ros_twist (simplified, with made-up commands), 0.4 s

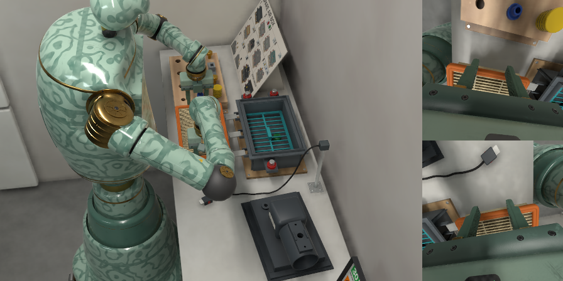R 306 -63 113, 1 -3 -100, -100 -5 -1, 50. L 292 216 115, 1 3 -100, 100 5 1, 50. Base. Camera 245 -1229 1397, 4 70 -72, 100 -7 -1

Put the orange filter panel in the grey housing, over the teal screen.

right_twist: {linear: {x: 0.143, y: 0.006, z: 0.120}, angular: {x: 0.00, y: 0.00, z: 0.00}}
right_gripper: {position: 0.050}
left_twist: {linear: {x: 0.143, y: 0.009, z: 0.118}, angular: {x: 0.00, y: 0.00, z: 0.00}}
left_gripper: {position: 0.050}
cmd_vel: {linear: {x: 0.000, y: 0.000}, angular: {z: 0.000}}
